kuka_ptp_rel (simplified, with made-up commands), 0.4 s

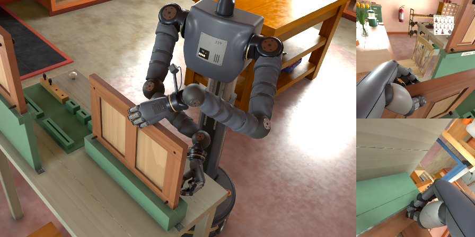R joints 48 -10 -85 64 -15 -56 -34, 601 169 102, 96 -25 -14, 13 81 -57, 0, tips 16 41 124, 23 48 125, 6 44 123, -10 43 56, -22 42 51. L joints 62 19 -41 90 69 -67 45, 596 -39 380, -19 -68 -70, -94 33 -6, 18, tips 17 -31 124, 22 -65 126, 4 -64 124, -13 -62 121, -27 -60 109. Torso joints 836. Base. Camera 1400 509 1194, -69 -33 -65, -51 86 10

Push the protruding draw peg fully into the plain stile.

R: PTP_REL {A1 0.54, A2 -0.15, A3 0.35, A4 -1.42, A5 0.47, A6 1.30, A7 -0.22}
R: GRIP(0.1)
L: PTP_REL {A1 0.22, A2 -0.41, A3 -0.15, A4 -1.25, A5 0.05, A6 0.15, A7 -0.52}
L: GRIP(3.5)
